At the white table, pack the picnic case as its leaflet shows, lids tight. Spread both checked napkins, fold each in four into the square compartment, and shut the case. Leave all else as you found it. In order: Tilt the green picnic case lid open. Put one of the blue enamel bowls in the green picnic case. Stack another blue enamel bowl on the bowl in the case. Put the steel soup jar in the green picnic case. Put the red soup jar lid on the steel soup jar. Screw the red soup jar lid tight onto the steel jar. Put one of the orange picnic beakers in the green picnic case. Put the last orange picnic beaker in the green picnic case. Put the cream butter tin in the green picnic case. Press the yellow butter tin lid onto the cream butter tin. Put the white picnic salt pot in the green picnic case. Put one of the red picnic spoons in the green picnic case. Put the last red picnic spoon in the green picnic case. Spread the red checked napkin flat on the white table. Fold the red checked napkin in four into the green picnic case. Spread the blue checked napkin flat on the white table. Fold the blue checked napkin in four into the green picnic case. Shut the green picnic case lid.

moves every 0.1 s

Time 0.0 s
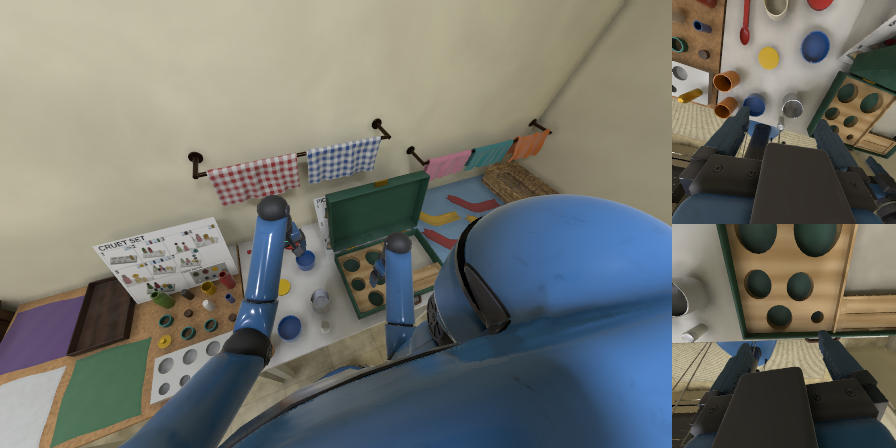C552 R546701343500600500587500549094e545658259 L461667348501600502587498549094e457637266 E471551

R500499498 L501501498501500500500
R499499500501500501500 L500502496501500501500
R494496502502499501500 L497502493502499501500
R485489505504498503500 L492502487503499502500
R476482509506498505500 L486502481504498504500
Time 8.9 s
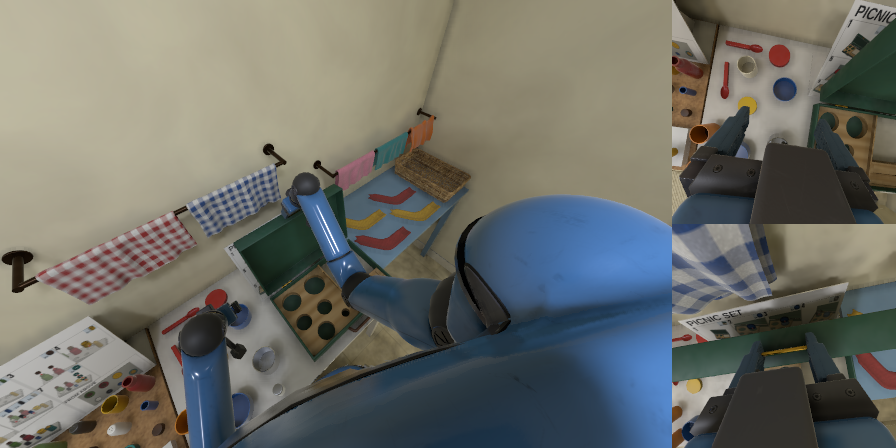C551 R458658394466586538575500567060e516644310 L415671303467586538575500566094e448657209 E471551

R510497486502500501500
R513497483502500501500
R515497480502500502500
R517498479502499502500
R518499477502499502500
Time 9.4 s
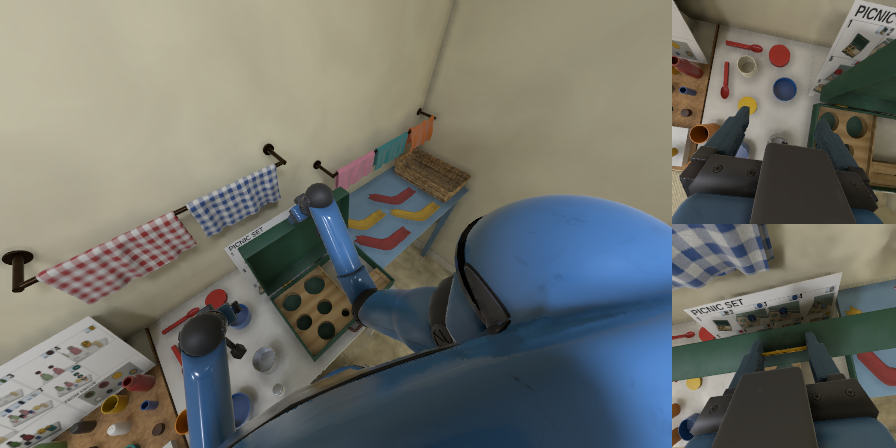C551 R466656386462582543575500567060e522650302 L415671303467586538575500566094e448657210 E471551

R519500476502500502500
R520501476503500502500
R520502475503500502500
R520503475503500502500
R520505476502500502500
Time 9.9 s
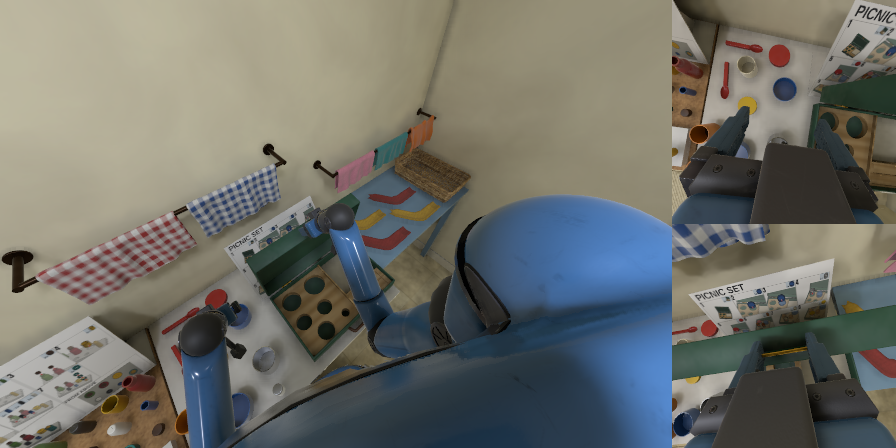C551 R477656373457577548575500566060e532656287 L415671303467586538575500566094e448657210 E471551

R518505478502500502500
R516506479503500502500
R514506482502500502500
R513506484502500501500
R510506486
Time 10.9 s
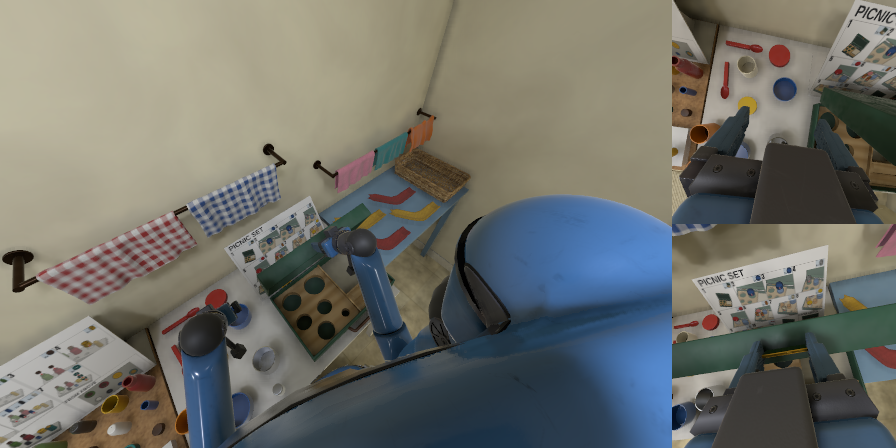C551 R487660362453571553575500566060e542658267 L415671303467587538575500566094e448657210 E471551

R506505491499500498500 L494500509499500498500
R510507487498500498500 L491501516498499496500
R512508485498499498500 L488501523498499494500
R513510483498500497500 L487501527498500493500
R514512482497500497500 L488501529497500493500
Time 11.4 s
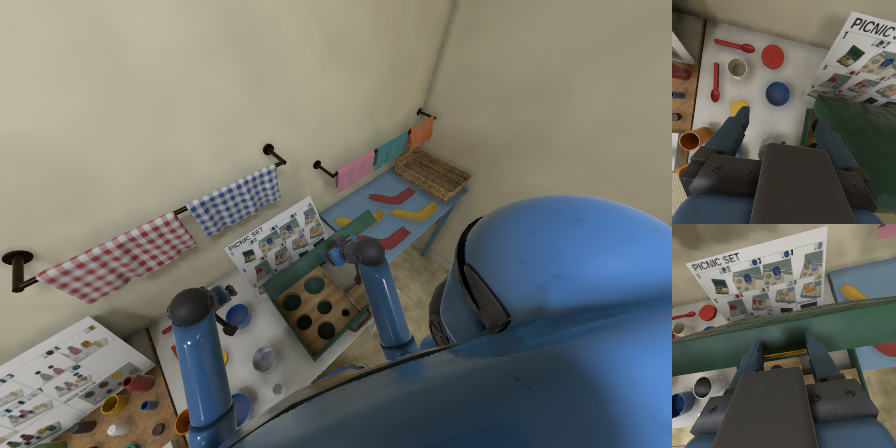C551 R493664355455574550575500566060e545657259 L409671315476591534574495567094e445657224 E471551

R516514480497500497500 L490501530497499493500
R516515480497500497500 L492501530497499492500
R515515481498500497500 L496501531496499491500
R514515482498500497500 L500502532496499491500
R513514484498500497500 L507502530496499492500
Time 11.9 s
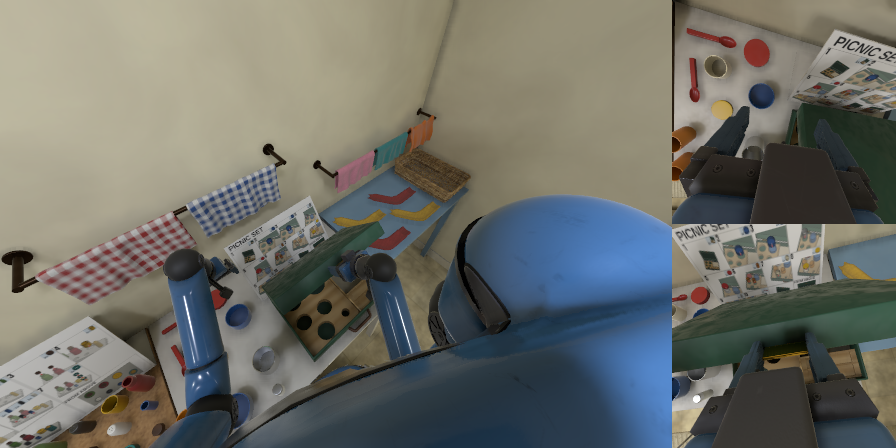C551 R501671346458577547575500566060e548654245 L407672331489596527572489569094e437652246 E471551

R511513486498500497500 L512502528496499494500
R508511488498500498500 L516502527497499496500
R506508491 L519502527497499497500
R503504494 L520502526497499497500
R501501497 L520503526497499497500
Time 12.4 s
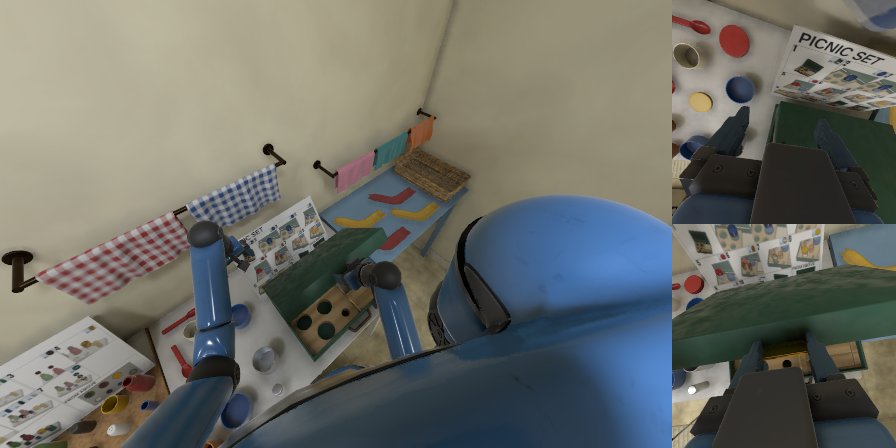C551 R505676341460580545575500567060e548652239 L416674349497598519569488571094e435645262 E471551

R500500498 L521503525497499497500
L522502524497500498500
L523502523498500498500
L524502522498499498500
L524502521498499498500
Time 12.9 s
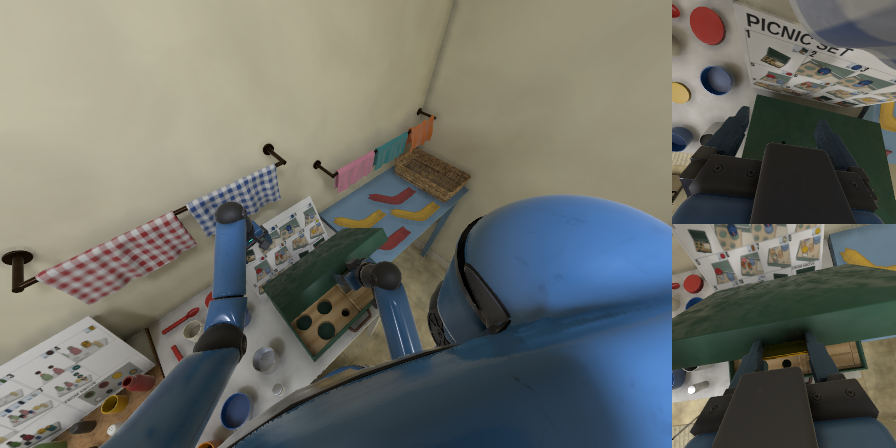C551 R505676341460580545575500567060e548652239 L429676363501599513568490573094e439636276 E471551

L523502520498499498500
L520502516
L516501513499500499500
L511500508
L506499504500500499500
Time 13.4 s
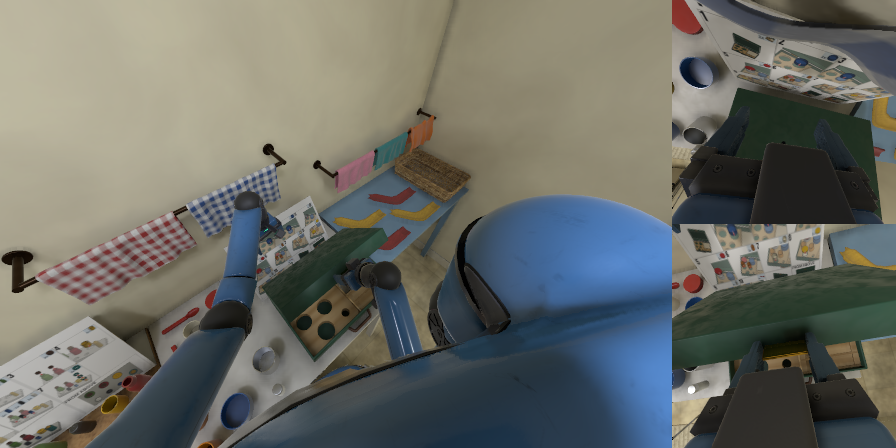C551 R505676341460580545575500567060e548652239 L438677371503600510567491574094e442627285 E471551

L503500500
hold
hold
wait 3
L498498498
L498497499
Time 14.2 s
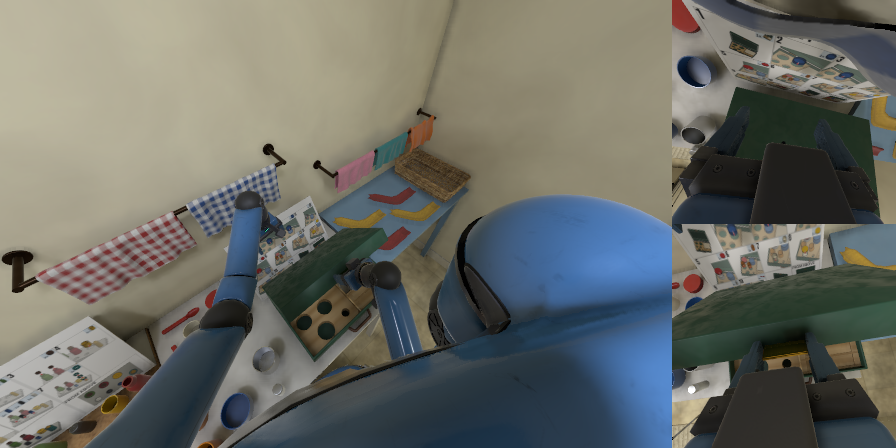C551 R505676341460580545575500567060e548652239 L438677372503599510567491574094e442627285 E471551

L499498499
hold
hold
L496499493
L490500487
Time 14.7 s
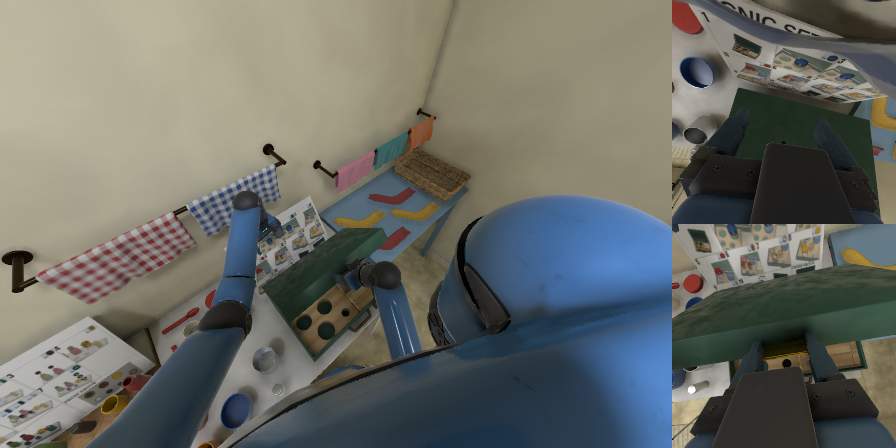C551 R505676341460580545575500567060e548652239 L437676370503599510567491574094e442628285 E471551

L483501478501500501500
L478502471501500502500
L476503466500500503500
L475504464500501503500
L476505463500501503500
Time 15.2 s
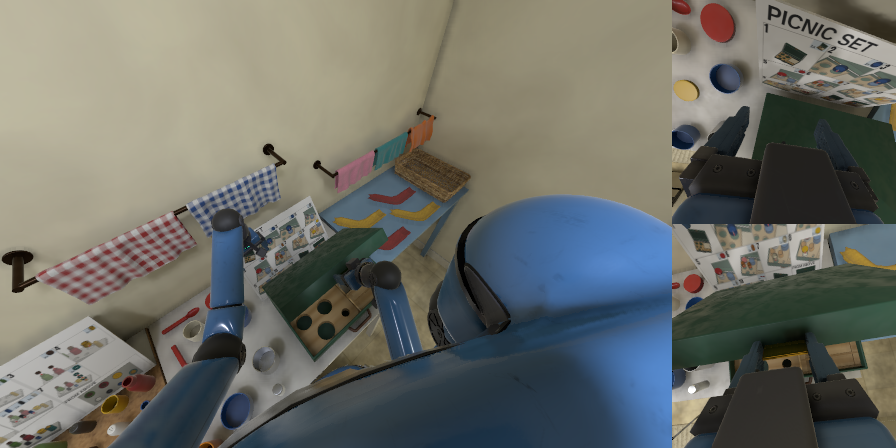C551 R505676341460580545575500567060e548652239 L424678354499599511568492573094e438639272 E471551

L477506462500500503500
L478507462501500503500
R499499499 L479508462
R497496501 L481509461499501502500
R495493504501500501500 L483510460
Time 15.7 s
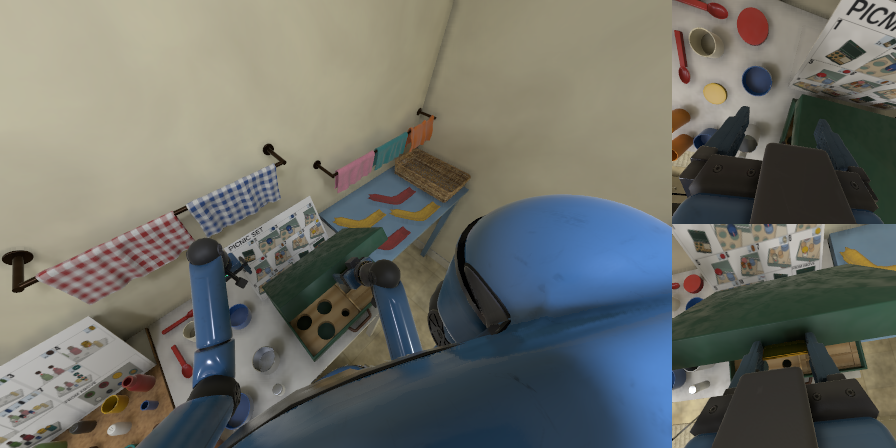C551 R505675342460580544575500567060e548652241 L413682333495599512569495572094e437650254 E471551

R493491506502500501500 L484511460499501501500
R492490507502500502500 L486513460498502500500
R490489509502500502500 L489514460
R489488511502500502500 L491516459497501499500
R487487513503500502500 L492517459497502499500
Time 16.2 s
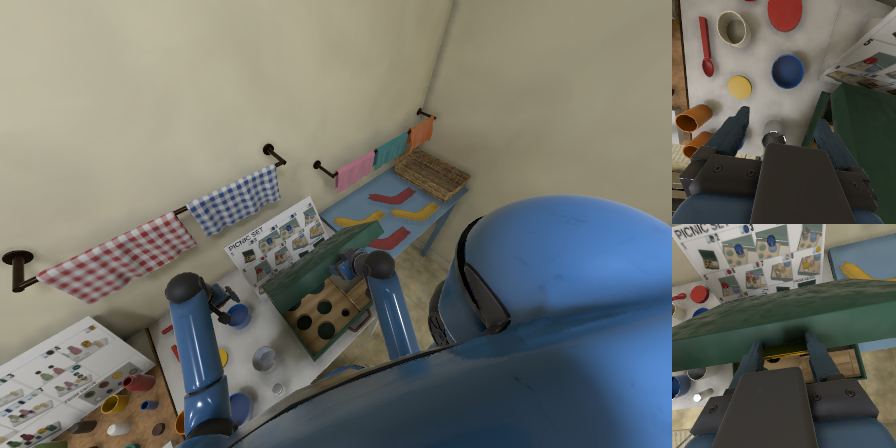C551 R500670348458578547574500567060e547655248 L406690311496600509571497570094e439655236 E471551

R486486514503500502500 L493518460498502500500
R485487515503500502500 L495518461498501500500
R483487516503500502500 L497519461498501500500
R482487518503500503500 L499520460498502499500
R481488519503500503500 L501520461498502499500
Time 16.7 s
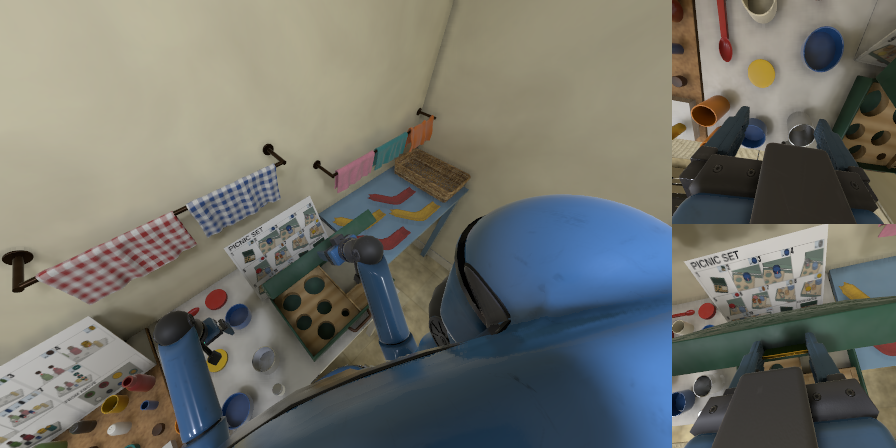C551 R491662358455574550574500567060e544657260 L404701289498600505573498568094e445658219 E471551

R480489520 L502521462497501500500
R480490521 L504521464497501500500
R479491521499500499500 L506519466
R479493522498500497500 L508518469499500499500
R479494522497500497500 L508518471
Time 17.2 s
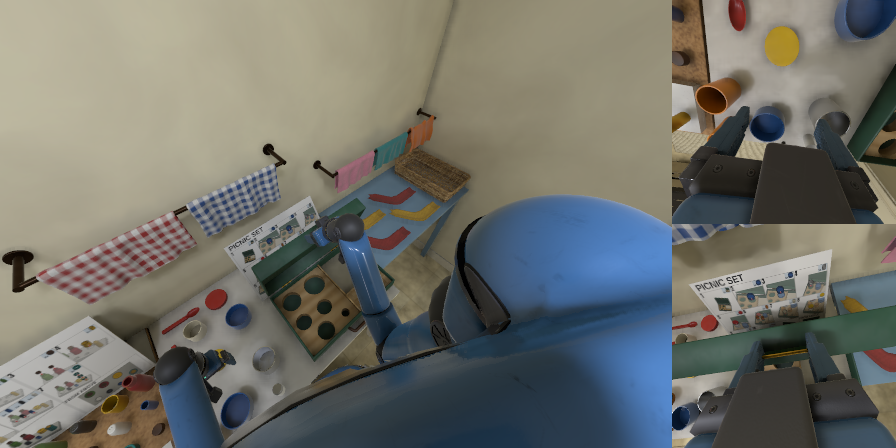C551 R480657370457576548574500567060e536657279 L408711271499600502574500567094e455657205 E471551

R479496521497500497500 L508517473
R479497521497500497500 L509515476499500500500
R480498520497500497500 L509513478
R481500519498500498500 L508512480499500499500
R481501519499500498500 L508512482
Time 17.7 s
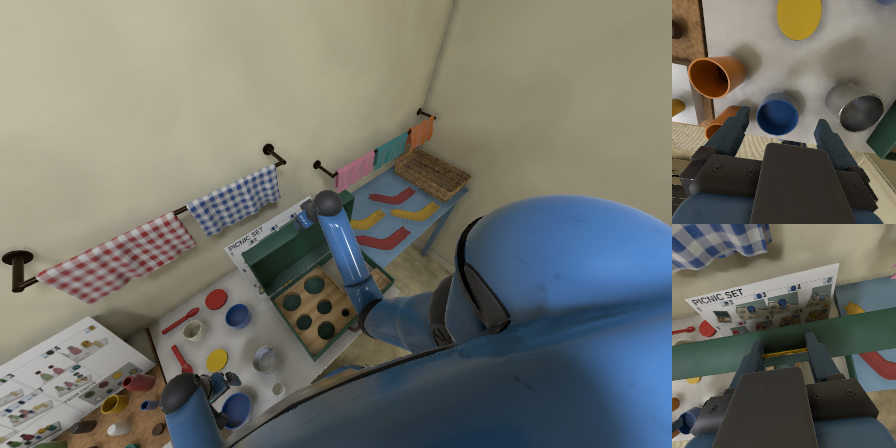C551 R469656382462582543574500567060e526653296 L413719259500600501574500567094e464654196 E471551

R482502517498500498500 L508511484
R484503516498500498500 L507509486
R486503514498500498500 L506508488
R487503513498500498500 L505507490
R488504511499500499500 L504505492
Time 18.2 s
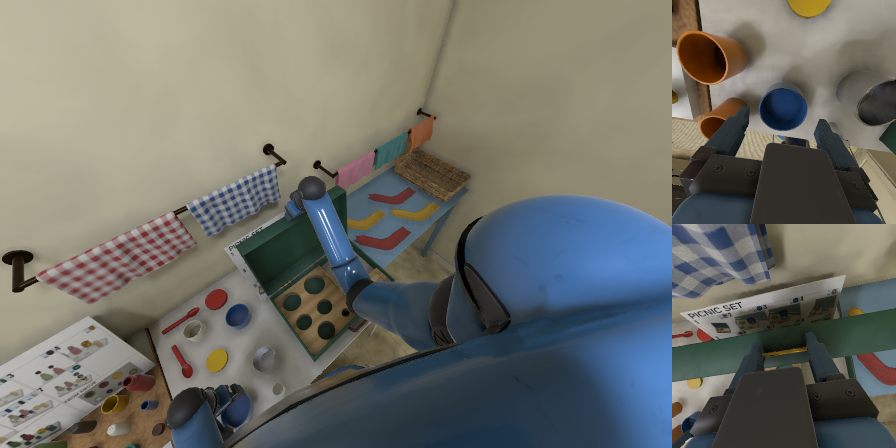C551 R461657391466586538575500567060e518647307 L416724252500600500574500567094e469651192 E471551

R490503509499500499500 L503504493
R492503507 L503503495
R493503506500500500500 L502502496
R496502502500500500500
R499501499
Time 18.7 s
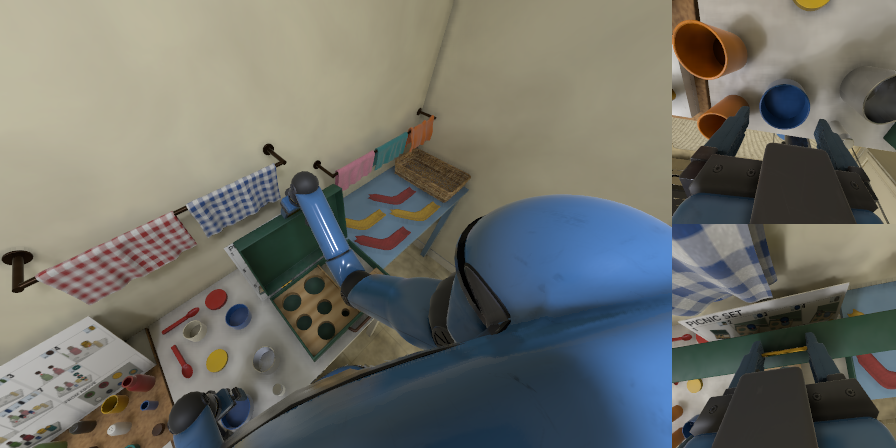C551 R457658395467587537575500567060e515644311 L417725251500600500574500567094e470651191 E471551

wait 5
L500501500
hold
hold
L500500498
hold
R500499498
hold
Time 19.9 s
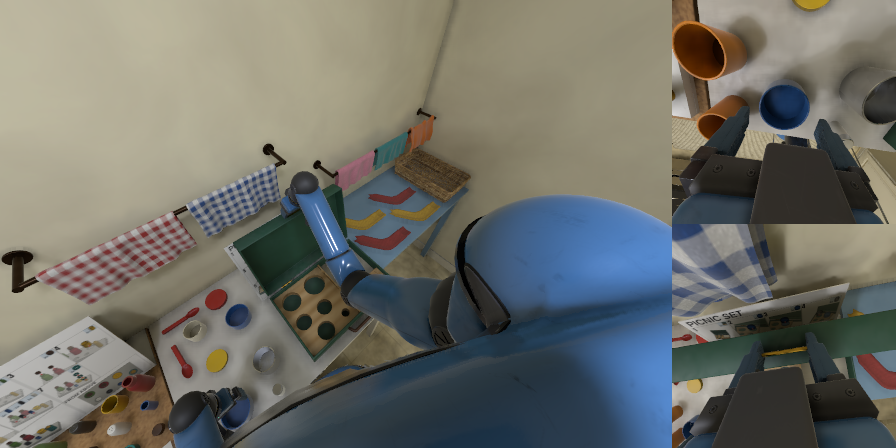C551 R457658395467587537575500567060e515644311 L417725251500600500574500567094e470651191 E471551

hold
hold
R500499498500500500534
hold
hold
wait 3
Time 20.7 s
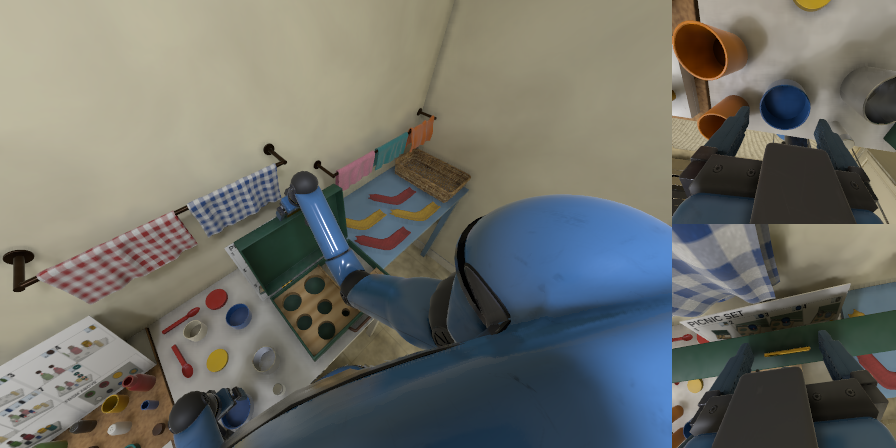C551 R457658395467587537575500567094e515644312 L417725251500600500574500567094e471651191 E471551

hold
hold
hold
hold
R502498498
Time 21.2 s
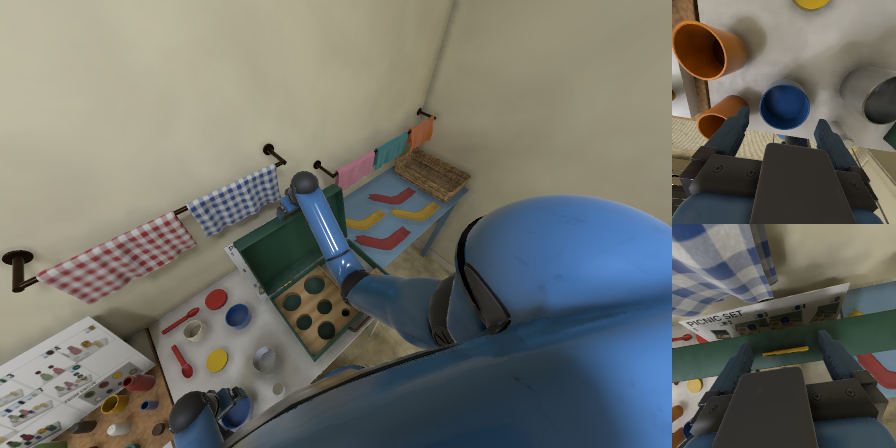C551 R457658395467587537575500567094e515644312 L417725251500600500574500567094e470651191 E471551

R503493496501500501500
R507487492502500501500
R515483485502500502500
R523485480502500502500
R530495478502500502500
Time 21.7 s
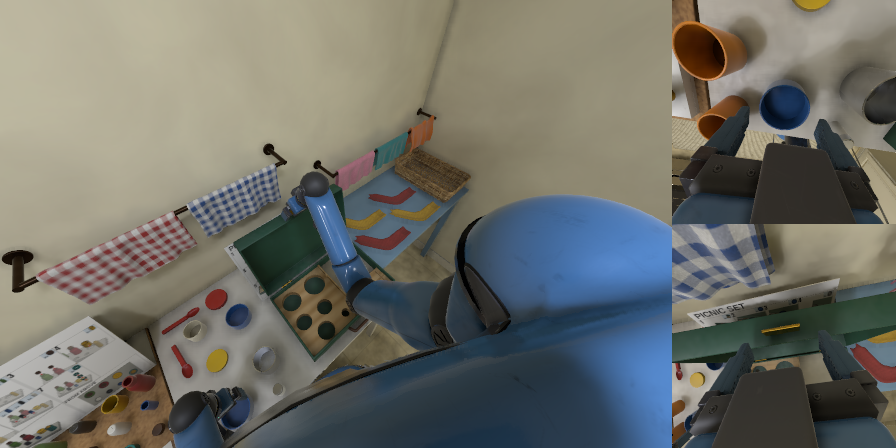C551 R465651388464584540575500567094e519647308 L417725251500600500574500567094e470651191 E471551

R536504478
R539508480501500501500
R538509481
R539511481499501499500
R539512481496503497500
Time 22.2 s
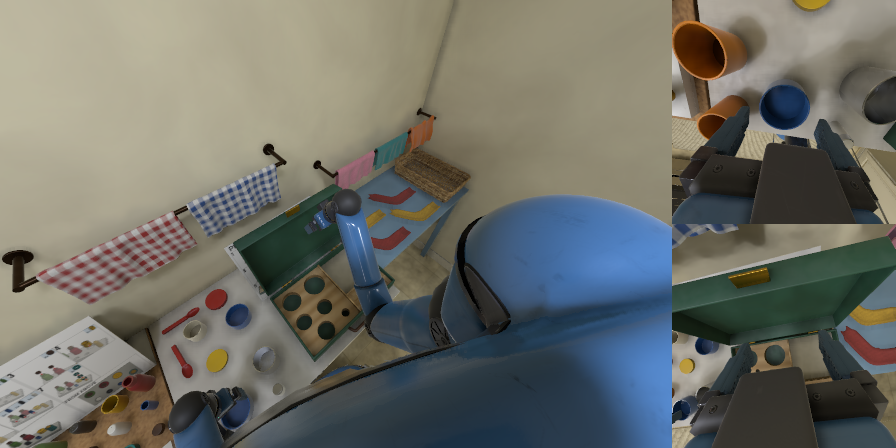C551 R486656378465584540575500566094e531654294 L417725251500600500574500567094e470651191 E471551

R538514481494504496500
R538516481493504495500
R539518481493505494500
R538520482493505494500
R537522482492504495500
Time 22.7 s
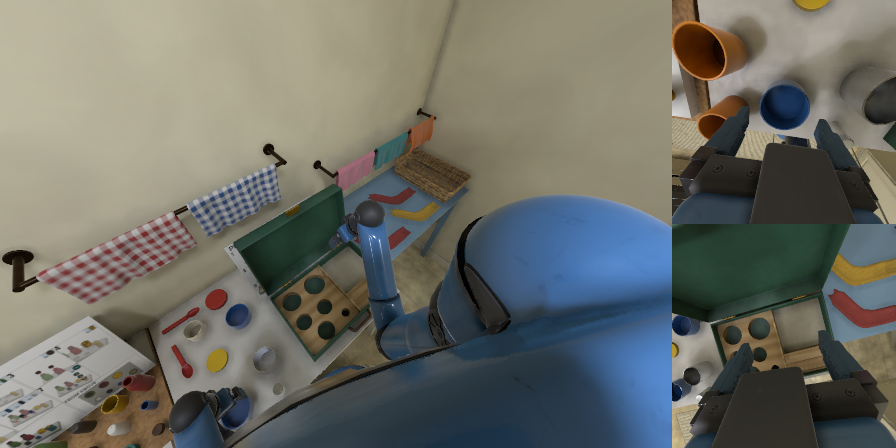C551 R507666368476592531581501559094e537657284 L417725251500600500574500567094e470651191 E471551

R537523483492504495500
R536524484493505494500
R535525485493505494500
R534525486493504495500
R531524488494504495500
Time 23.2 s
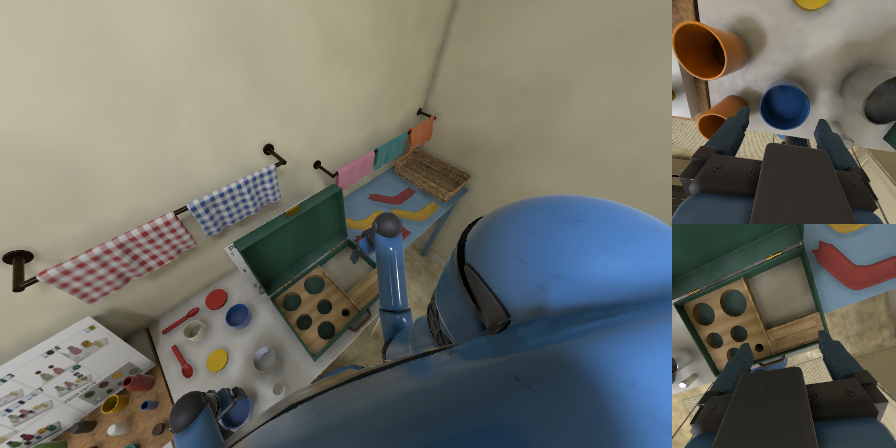C551 R527680360487597520585501552094e540658276 L417725251500600500574500567094e470651191 E471551

R526521490495503496500
R519516492497502497500
R513510495498502498500
R508506497
R503502498499500499500
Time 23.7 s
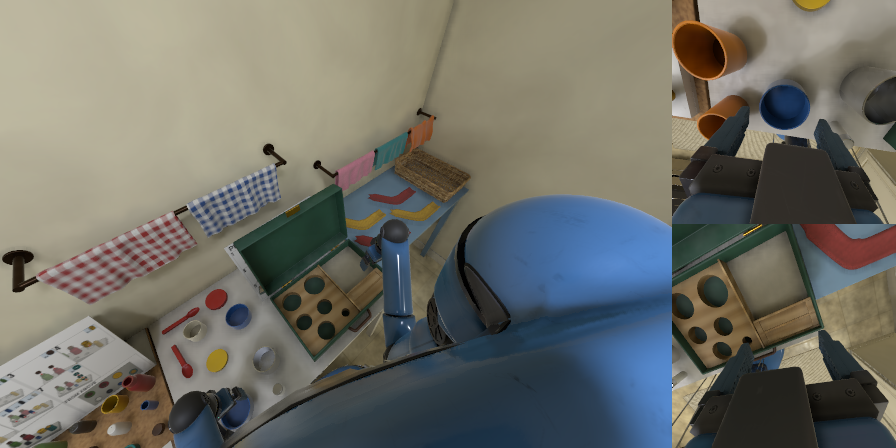C551 R535686357491598515587500549094e541658272 L417725251500600500574500567094e470651191 E471551

hold
hold
hold
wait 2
R500499500
hold
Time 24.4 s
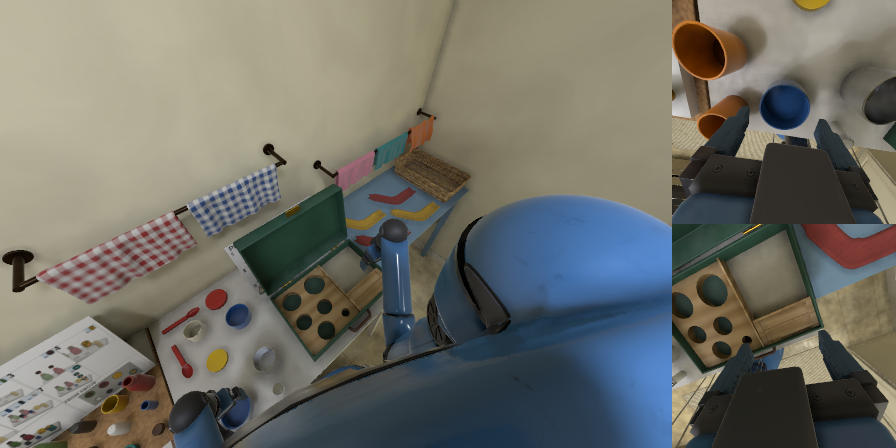C551 R534686357492599515587500549094e541658273 L417725251500600500574500567094e470651191 E471551

hold
hold
L501502499
L502505499
L502510499499501500500
L502514499
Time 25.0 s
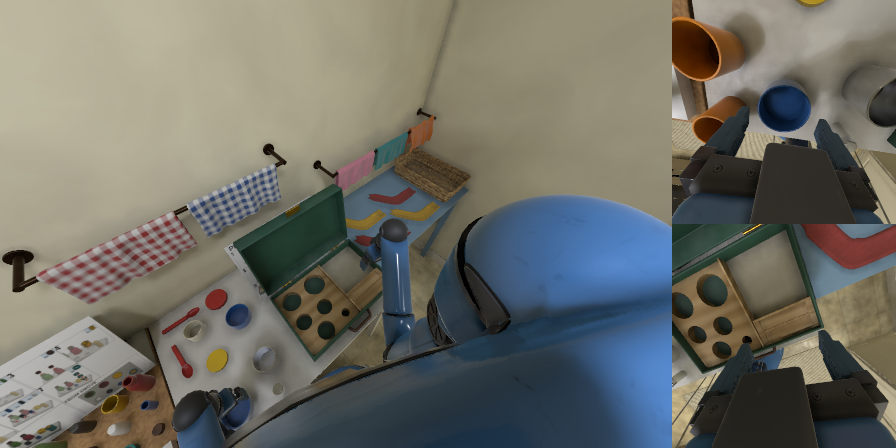C551 R534686357492599515587500549094e541658273 L418728251500600499575500566094e469651191 E471551

L502515499
L501515499
L501513498
L502510498
R501500499 L502506499
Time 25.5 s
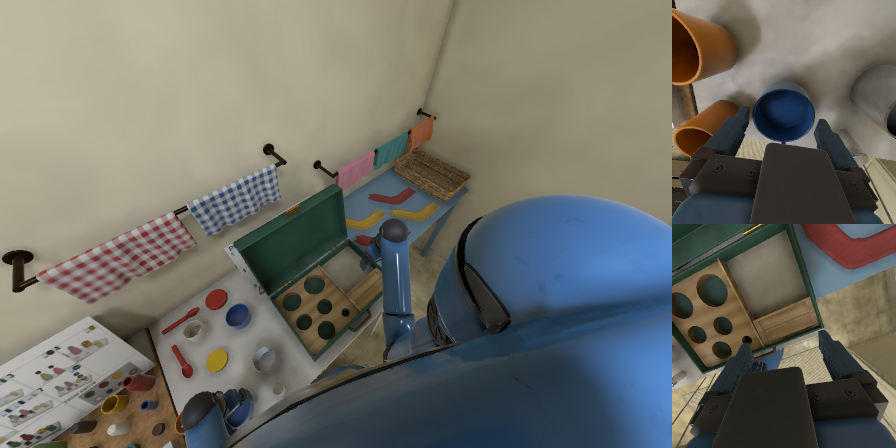C551 R534686357492599515587500549094e541658273 L419735251500600499575500566094e468651192 E471551

L501504499
L501502499500500499500
hold
L500500499
hold
hold
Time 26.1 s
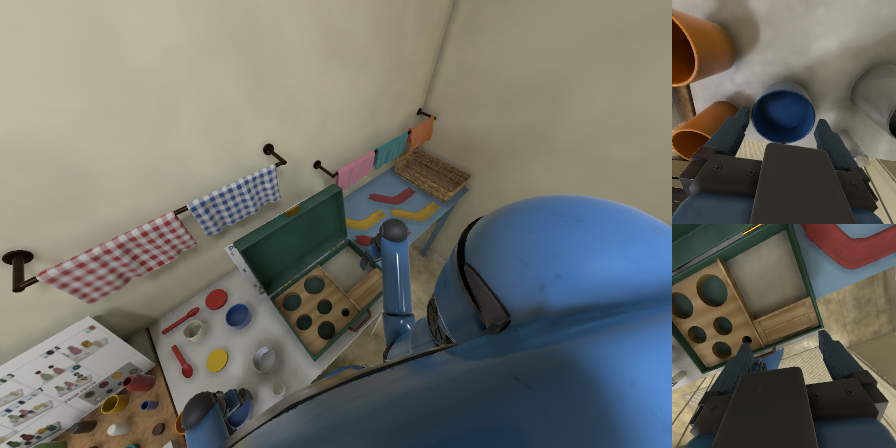C551 R534686357492599515587500549094e541658273 L419736251501600499575500566094e468652192 E471551

L500502499500500501500
L500504499501500501500
L500505499
L500505499
L500505499
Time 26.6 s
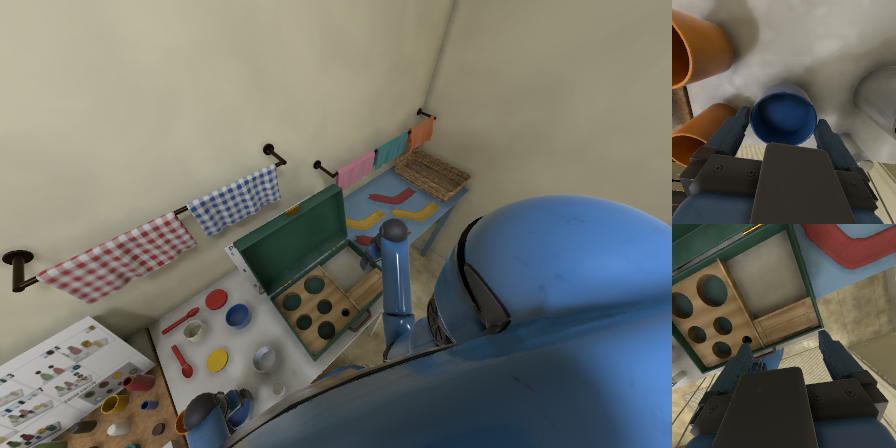C551 R534686357492599515587500549094e541658273 L418738251500600500575500566094e468652193 E471551

L500506499
L500505499
L500505499
L501504499
hold
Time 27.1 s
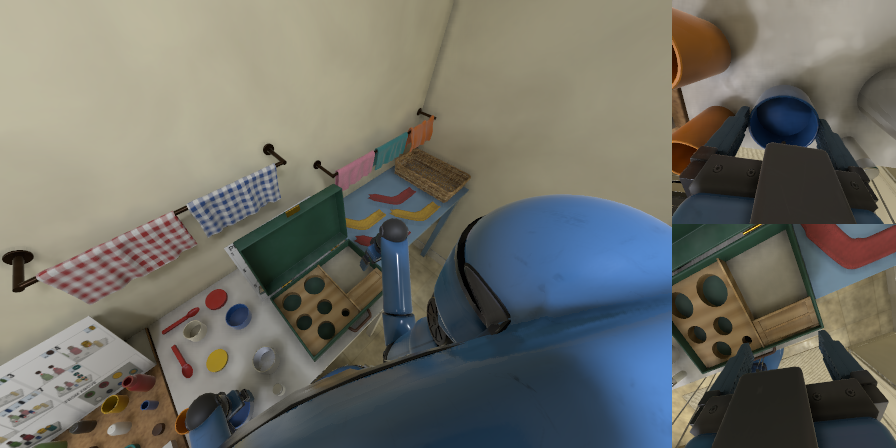C551 R534686357492599515587500549094e541658273 L418741250500600500575500566094e468652193 E471551

hold
L500500500500500500494
hold
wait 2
L500500499500500500494
hold
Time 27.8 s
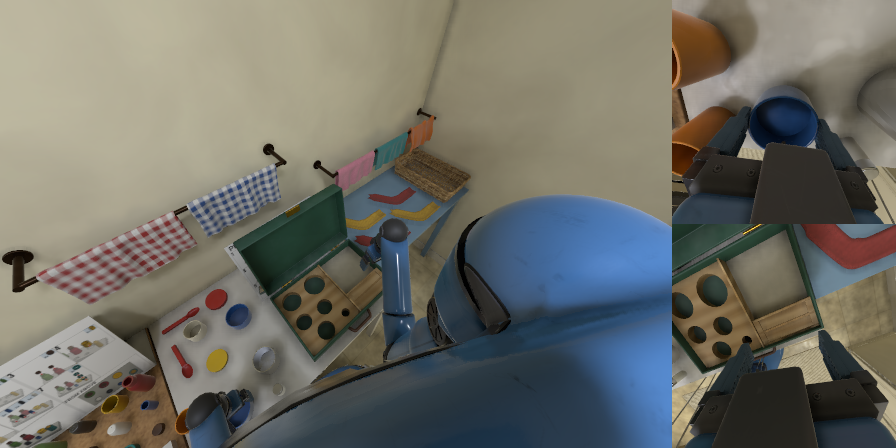C551 R534686357492599515587500549094e541658273 L418741251500600500575500566091e467652193 E471551

hold
hold
L501494499
L501486499
L501474500
L501464502
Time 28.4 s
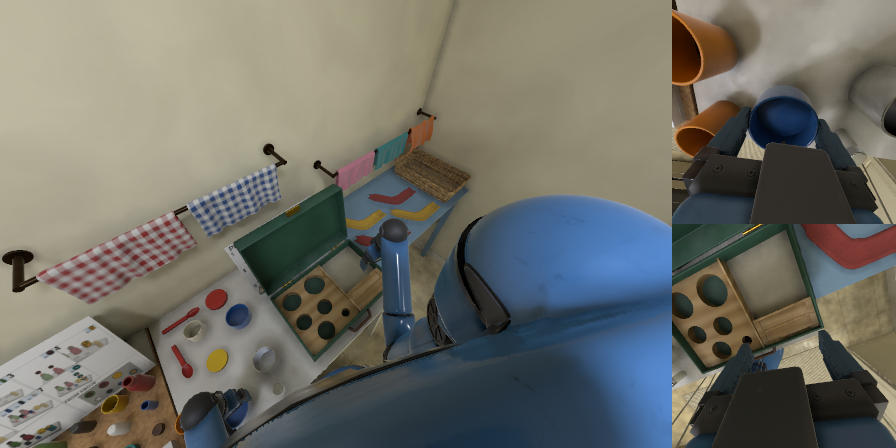C551 R535686357492599515587500549094e541658273 L419732251500600500575500566091e469651192 E471551

L502460507500499500500
L505462514500498500500
L511471524500498500500
L515480533500497500500
L517486538
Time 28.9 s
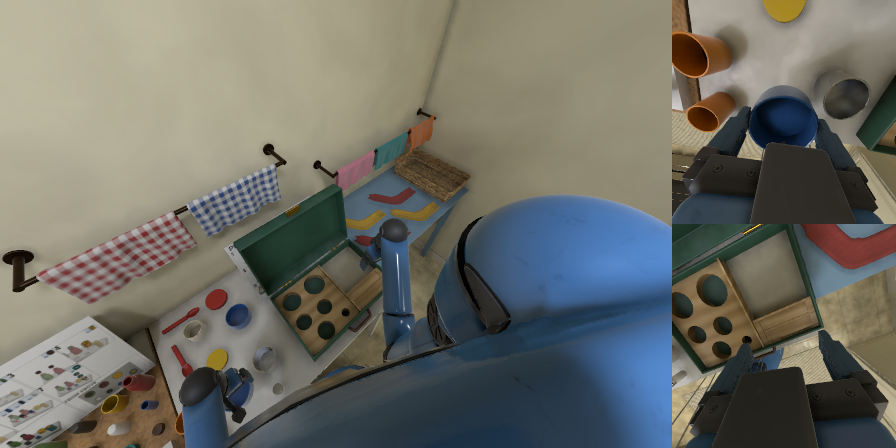C551 R534686357492599515587500549094e541658273 L423716264499600500572501569091e461652190 E471551

L518489539500498499500
L519491539500498499500
L519492539501498500500
L519493540501497500500
L518493540500497499500
